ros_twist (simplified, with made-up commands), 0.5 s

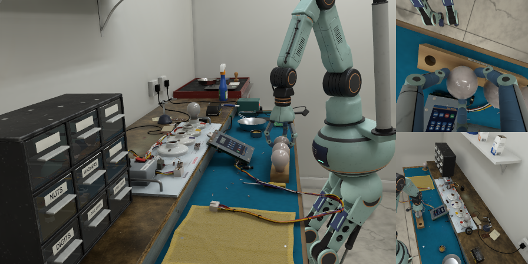R 297 171 943, 0 -1 -100, 53 85 0, 55, tips 0 -35 146, 31 18 146, -32 19 146. Base. Camera 778 1515 1385, -11 -96 -27, -99 13 -4

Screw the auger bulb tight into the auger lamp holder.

twist: {linear: {x: 0.006, y: -0.004, z: 0.115}, angular: {x: 0.00, y: 0.00, z: 0.02}}
gripper: {position: 0.041}
thumb: {thumb_x: 0.000, thumb_y: 0.000, thumb_z: 0.000}
index: {index_x: 0.000, index_y: 0.000, index_z: 0.000}
middle: {middle_x: 0.002, middle_y: -0.001, middle_z: -0.001}
cmd_vel: {linear: {x: 0.000, y: 0.000}, angular: {z: 0.000}}
